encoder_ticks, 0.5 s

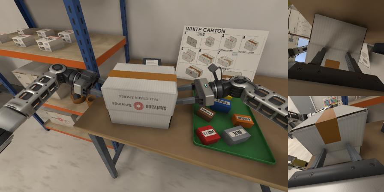R joints 59 41 -64 79 -44 59 -79, 507 -62 108, -1 95 -30, 100 1 -2, 65. L joints 42 44 -29 70 123 -87 -80, 502 214 107, 1 -95 -31, 100 2 -2, 63. Torso joints 327. Base. Head 8 41. Camera 123 12 428, 74 11 -66, 15 -99 0
2715,2509,1315,2942,1552,2721,1146,65,2526,2545,1719,2839,3442,1060,1136,63,327,0,0,2048,2144,2518

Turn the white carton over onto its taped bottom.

2745,2513,1323,2946,1644,2731,1352,65,2553,2561,1711,2859,3538,1079,1380,63,326,0,0,2048,2143,2518
